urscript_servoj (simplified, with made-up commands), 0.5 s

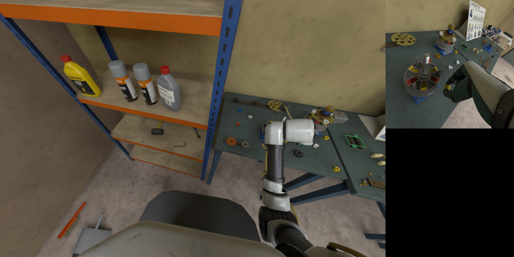R joints 16 12 112 -21 -98 66, 471 -372 97, 26 3 -97, 34 -94 6, 4, tips 15 30 125, 16 54 126, 6 44 64, -10 41 57, -22 41 52. Torso joints 360. Base. Head 9 51. Camera 80 8 604, 60 10 -79, 15 -99 -1
servoj([0.2732, 0.2065, 1.9634, -0.3731, -1.7126, 1.1532])
rq_move(245)
set_thumb([0.015, 0.030, 0.125])
set_index([0.016, 0.054, 0.126])
set_middle([0.006, 0.044, 0.064])
set_ring([-0.010, 0.041, 0.057])
set_little([-0.022, 0.041, 0.052])
set_torso([0.360])
set_base([0.000, 0.000, 0.0000])
set_head([0.1539, 0.8847])

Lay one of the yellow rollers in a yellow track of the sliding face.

servoj([0.2863, 0.4339, 2.0147, 0.0460, -1.4944, 0.7391])
rq_move(255)
set_thumb([0.017, 0.042, 0.121])
set_index([0.018, 0.040, 0.122])
set_middle([0.006, 0.045, 0.062])
set_ring([-0.010, 0.044, 0.056])
set_little([-0.022, 0.042, 0.051])
set_base([0.000, 0.000, -0.0001])
